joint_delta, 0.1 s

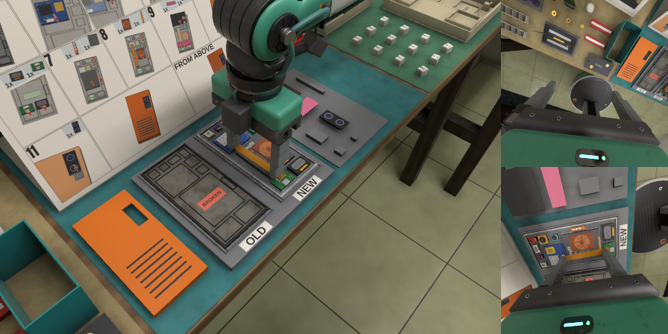R joints 89 51 -96 120 -94 85 -7, 489 -212 37, -1 0 -100, -97 23 1, 72. L joints 103 45 -81 113 -74 103 -109, 499 183 234, 0 0 -100, 0 -100 0, 110. Torso joints 530. Camera 306 128 467, 31 -56 -77, -87 -49 1

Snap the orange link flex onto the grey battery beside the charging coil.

R510502504501512506499500 L499500500501499499500500 T502
